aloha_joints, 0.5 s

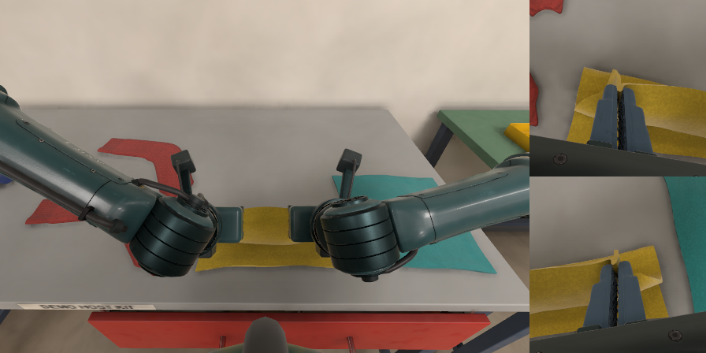R joints 87 34 -98 138 -142 97 -76, 407 -89 283, 70 0 -71, 0 -100 0, 4. L joints 113 25 -121 138 46 -80 122, 406 86 280, 70 -1 -72, -1 -100 1, 4. Torso joints 325. Base. Head 0 41. Camera 113 0 636, 75 0 -66, 0 -100 0
[1.966, 0.436, -2.118, 2.402, 0.804, -1.391, 2.131, 0.03, 1.525, 0.585, -1.716, 2.407, -2.477, 1.686, -1.327, 0.03, 0.325, 0.000, 0.000, 0.000, 0.002, 0.720]

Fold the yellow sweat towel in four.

[1.995, 0.449, -2.149, 2.220, 0.744, -1.274, 2.021, 0.00, 1.562, 0.605, -1.712, 2.230, -2.543, 1.542, -1.448, 0.00, 0.324, 0.000, 0.000, 0.000, 0.001, 0.721]
